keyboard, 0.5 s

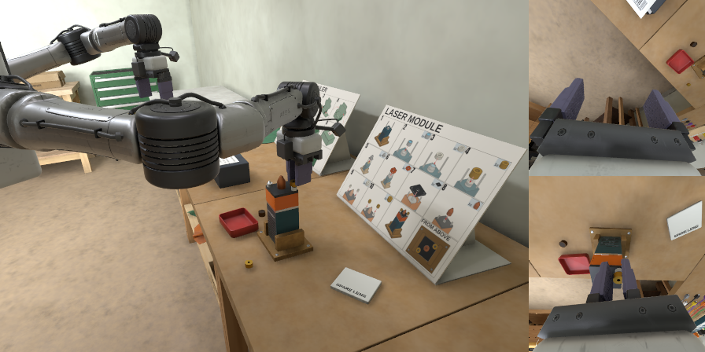R 60 317 703, 0 100 0, 55 0 -84, 17. L -324 164 999, 0 100 0, 77 0 -63, 94. Base. Camera 495, -2 40 91, 100 6 0

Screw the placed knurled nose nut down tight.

R> s15 e61 x7
